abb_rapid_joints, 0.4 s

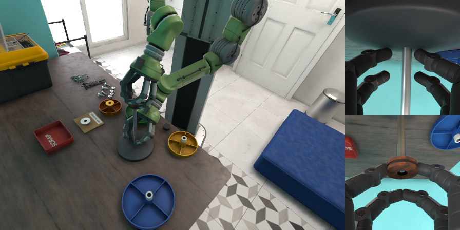R joints -31 -5 38 83 122 107 95, 561 -23 244, 58 -13 -81, 23 97 0, 29, tips 18 -23 145, 18 23 145, -18 5 138, -18 -4 138. L joints -37 0 4 69 115 37 149, 553 -26 46, 84 -9 -54, 10 99 -1, 27, tips 18 22 145, 18 -21 144, -18 -25 146, -18 25 146. Torso joints 800. Base. Camera 932 227 632, -69 -21 -69, -40 91 12
T_ROB_R: MoveAbsJ [-31.4,-5.2,37.9,83.2,121.5,107.3,95.2], vmax, fine, tool0;
T_ROB_R: g_MoveTo 29.3;
T_ROB_R: Set_thumb [18.3,-22.5,144.7];
T_ROB_R: Set_index [18.4,22.8,145.1];
T_ROB_R: Set_middle [-18.4,4.6,138.5];
T_ROB_R: Set_ring [-18.4,-4.2,138.4];
T_ROB_L: MoveAbsJ [-37.3,0.3,4.0,68.9,115.5,37.2,149.5], vmax, fine, tool0;
T_ROB_L: g_MoveTo 27.3;
T_ROB_L: Set_thumb [17.8,22.0,144.6];
T_ROB_L: Set_index [18.4,-21.3,144.4];
T_ROB_L: Set_middle [-18.4,-25.5,146.2];
T_ROB_L: Set_ring [-18.4,25.1,145.9];
Set_torso [799.5];
Set_base [0.0,0.0,0.0];

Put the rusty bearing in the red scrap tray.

T_ROB_R: MoveAbsJ [-25.0,-9.9,38.7,88.8,139.5,99.4,74.9], vmax, fine, tool0;
T_ROB_R: g_MoveTo 14.2;
T_ROB_R: Set_thumb [18.7,22.7,115.6];
T_ROB_R: Set_index [20.4,-35.2,94.2];
T_ROB_R: Set_middle [-18.4,-32.5,106.4];
T_ROB_R: Set_ring [-18.4,32.7,106.2];
T_ROB_L: MoveAbsJ [-36.8,1.2,2.8,67.2,114.9,35.6,151.2], vmax, fine, tool0;
T_ROB_L: g_MoveTo 35.0;
T_ROB_L: Set_thumb [18.7,25.6,146.5];
T_ROB_L: Set_index [18.4,-25.5,145.8];
T_ROB_L: Set_middle [-18.4,-25.6,146.1];
T_ROB_L: Set_ring [-18.4,25.2,145.9];
